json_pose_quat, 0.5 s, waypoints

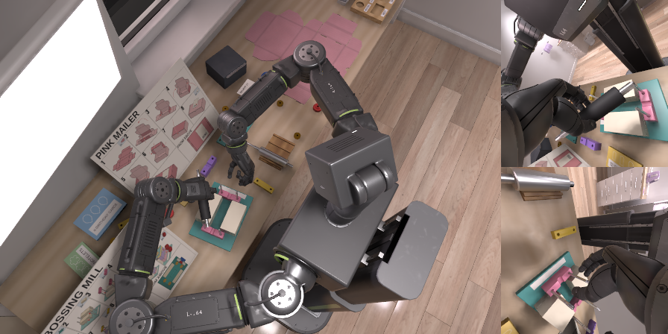R 355 -38 117, 14 59 -79, -94 -16 -29, 28, tips 13 19 105, 20 59 105, 5 60 105, -8 33 56, -18 33 50. L 390 83 184, 8 -17 -98, 72 69 -6, 23, tips 12 -20 104, 19 -55 105, 4 -56 105, -9 -36 47, -18 -35 43. Base. Camera 121 287 1178, 19 -33 -92, -84 -54 2
{"right": {"position": [0.355, -0.038, 0.117], "rotation": [0.294, -0.750, 0.577, 0.132], "gripper": 0.028, "thumb": [0.013, 0.019, 0.105], "index": [0.020, 0.059, 0.105], "middle": [0.005, 0.060, 0.105], "ring": [-0.008, 0.033, 0.056], "little": [-0.018, 0.033, 0.050]}, "left": {"position": [0.390, 0.083, 0.184], "rotation": [0.071, 0.386, 0.918, -0.062], "gripper": 0.023, "thumb": [0.012, -0.020, 0.104], "index": [0.019, -0.055, 0.105], "middle": [0.004, -0.056, 0.105], "ring": [-0.009, -0.036, 0.047], "little": [-0.018, -0.035, 0.043]}, "base": [0.000, 0.000, 0.000]}

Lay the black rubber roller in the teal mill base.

{"right": {"position": [0.354, -0.038, 0.117], "index": [0.020, 0.060, 0.105], "middle": [0.005, 0.059, 0.105], "ring": [-0.008, 0.034, 0.056]}, "left": {"position": [0.354, 0.065, 0.174], "rotation": [0.103, 0.597, 0.791, -0.089], "gripper": 0.009, "thumb": [0.014, -0.047, 0.094], "index": [0.018, -0.041, 0.101], "middle": [0.004, -0.043, 0.100], "ring": [-0.009, -0.035, 0.047]}}
